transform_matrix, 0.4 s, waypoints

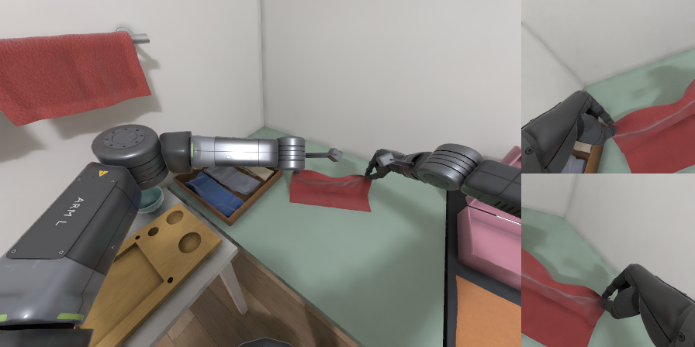R 648 -232 873, 24 16 -96, 97 5 25, 0, tips 14 38 124, 17 52 126, 7 45 63, -10 43 56, -22 42 51. L 644 -2 874, 24 -9 -97, -97 -5 -24, 0, tips 15 -36 125, 17 -50 125, 7 -45 62, -10 -43 56, -22 -42 51. Base. Head 12 32. Camera 171 17 1262, 73 17 -66, 20 -98 -4
right matrix: -0.088 0.967 0.239 0.648 0.985 0.049 0.164 -0.232 0.147 0.250 -0.957 0.873; gripper: 0.000; thumb: 0.014 0.038 0.124; index: 0.017 0.052 0.126; middle: 0.007 0.045 0.063; ring: -0.010 0.043 0.056; little: -0.022 0.042 0.051
left matrix: 0.028 -0.970 0.241 0.644 -0.995 -0.050 -0.086 -0.002 0.096 -0.238 -0.967 0.874; gripper: 0.000; thumb: 0.015 -0.036 0.125; index: 0.017 -0.050 0.125; middle: 0.007 -0.045 0.062; ring: -0.010 -0.043 0.056; little: -0.022 -0.042 0.051
base: 0.000 0.000 0.000
head: 0.202 0.550

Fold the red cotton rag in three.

right matrix: -0.069 0.986 0.154 0.682 0.986 0.045 0.159 -0.231 0.150 0.163 -0.975 0.862; thumb: 0.018 0.060 0.115; index: 0.020 0.031 0.116; middle: 0.007 0.044 0.063; ring: -0.010 0.043 0.055; little: -0.021 0.041 0.052
left matrix: 0.036 -0.987 0.158 0.678 -0.994 -0.051 -0.093 -0.001 0.100 -0.154 -0.983 0.862; gripper: 0.001; thumb: 0.017 -0.060 0.116; index: 0.021 -0.028 0.114; middle: 0.007 -0.045 0.063
head: 0.198 0.547
